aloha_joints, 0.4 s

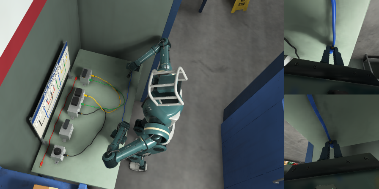R joints 93 86 -125 127 -131 87 -40, 290 -465 31, 0 -50 -87, 100 0 0, 13. L joints 83 42 -121 137 53 -100 169, 290 242 27, 20 46 -87, -92 39 0, 13. Torso joints 462. Base. Camera 268 835 1910, -5 -49 -87, -97 -18 15
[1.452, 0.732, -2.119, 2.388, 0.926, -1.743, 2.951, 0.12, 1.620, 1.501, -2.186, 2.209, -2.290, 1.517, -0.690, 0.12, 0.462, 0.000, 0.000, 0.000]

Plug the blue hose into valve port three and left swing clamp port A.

[1.621, 0.806, -2.025, 2.392, 1.040, -1.735, 2.663, 0.00, 1.720, 1.404, -2.049, 2.256, -2.177, 1.631, -0.875, 0.00, 0.462, 0.000, 0.000, 0.000]
